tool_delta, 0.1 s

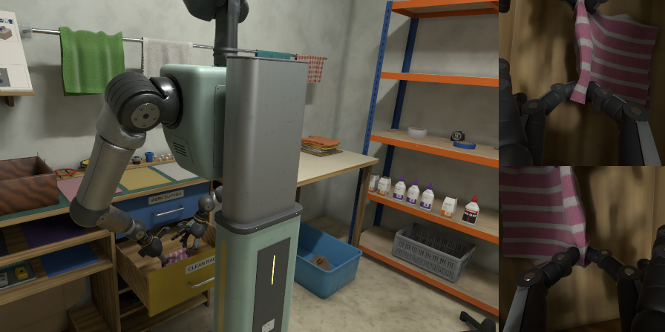R -231 797 1300, -35 93 -9, -65 -18 74, 0, tips 0 -10 144, 23 88 140, 0 7 146, -23 78 145. L -310 799 1222, 33 81 48, 65 17 -74, 1, tips 0 11 144, 23 -86 142, 0 -8 145, -23 -77 145. Base. Camera 1286, 2 29 96, 100 -6 0

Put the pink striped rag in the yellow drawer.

R496508511498500499499t500506497i500500499m500491496r500499500 L494492509502500502499t500488494i500499500m500519490r500500500 B500500500
